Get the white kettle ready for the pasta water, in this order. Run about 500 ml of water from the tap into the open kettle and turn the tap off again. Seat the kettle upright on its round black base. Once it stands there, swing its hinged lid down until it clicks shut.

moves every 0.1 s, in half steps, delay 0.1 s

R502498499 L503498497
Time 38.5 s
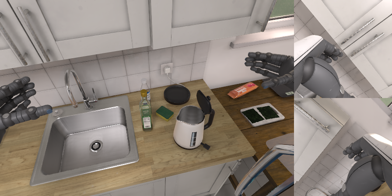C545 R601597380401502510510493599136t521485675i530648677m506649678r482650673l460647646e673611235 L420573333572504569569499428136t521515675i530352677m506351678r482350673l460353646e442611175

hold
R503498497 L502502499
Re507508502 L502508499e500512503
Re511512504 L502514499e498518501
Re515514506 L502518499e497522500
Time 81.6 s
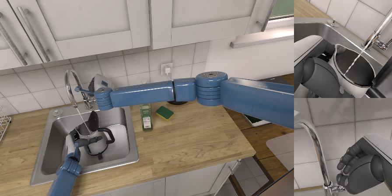C545 R414656427436570532520475595013t520552675i530586678m506586678r482587673l461590655e557607367 L404707391543549576587500451120t521507677i529367680m506364678r482366673l461365651e418644225

R474554477497492500500e468520470
R479552512e462514469 L504506499
R491538530
R496518539
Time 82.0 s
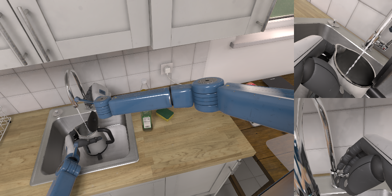C545 R409666424435571528515476596018t521547676i530586678m506586678r482587673l461590655e555611364 L404707391543549576587500451120t521507677i529367680m506364678r482366673l461365651e418644225

R495506542 L503504497
R498498535
R497496528
R496498524m499512503 Lt501465503i499517501
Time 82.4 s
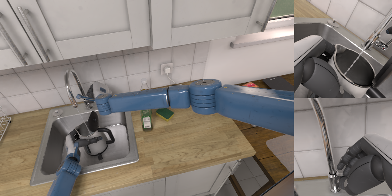C545 R408668430434570528515476596013t521547676i530586678m506576675r482587673l461590655e551610361 L404707391543549576587500451120t521507677i529367680m506364678r482366673l461365651e418644225

Rm499514504
Rm499517505
Rm500518506
R502500509m500519506
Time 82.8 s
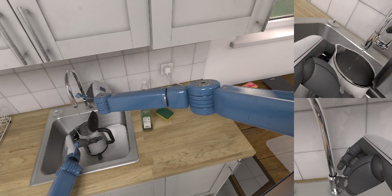C545 R408668432435570529516476596014t521547676i530586678m506579674r482587673l461590655e549610360 L404707391543549576587500451120t521507677i530367680m506365678r483366673l461365651e418644226

Rm500519506
Rm499519506
Rm499518506
Rm499518506
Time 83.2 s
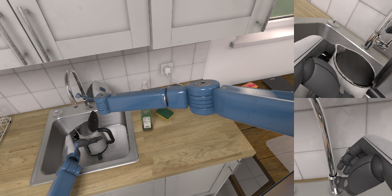C545 R407668432435570529516476596017t521547676i530586678m506584677r482587673l461590655e549610360 L404707391543549576587500451120t521507677i530367680m506365678r483366673l461365651e418644226

hold
hold
hold
hold
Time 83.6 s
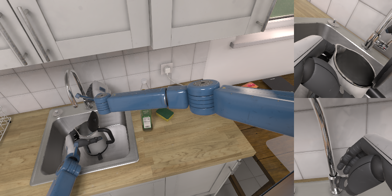C545 R407668432435570528516476596018t521547676i530586678m506586678r482587673l461590655e549610360 L404707391543549576587500451120t521507677i530367680m506365678r483366673l461365651e418644226

hold
hold
hold
hold
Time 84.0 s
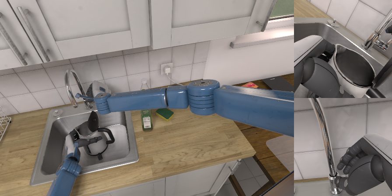C545 R407668432435570528516476596018t521547676i530586678m506586678r482587673l461590655e549610360 L404707391543549576587500451120t521507677i530367680m506365678r483366673l461365651e418644226

hold
Rm500517503
hold
hold
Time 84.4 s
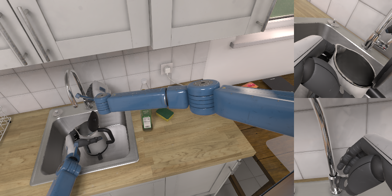C545 R407668432435570528516476596018t521547676i530586678m506586678r482587673l461590655e549610360 L404707391543549576587500451120t521507677i530367680m506365678r483366673l461365651e418644226

hold
hold
hold
hold
